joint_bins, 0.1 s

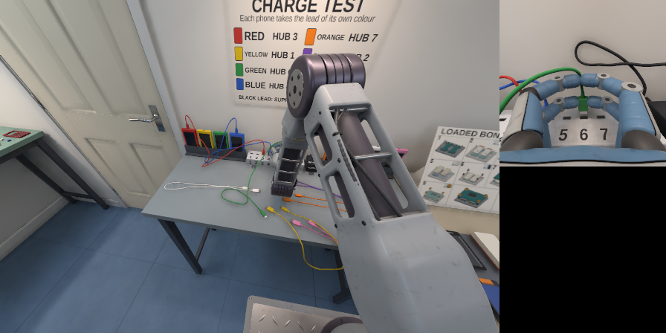R joints -19 57 117 19 -85 90, 953 142 946, 100 -1 1, -1 -100 -3, 0, tips 18 -9 131, 18 5 131, -18 13 130, -18 -13 130. Torso joints 438. Base. Head 9 42. Camera 282 203 1415, 73 11 -67, 15 -99 0

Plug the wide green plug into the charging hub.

128 129 128 128 127 126 1 128 128 128 128 128 128 128 128 128 128 128 128 128 128 128 128 128 128
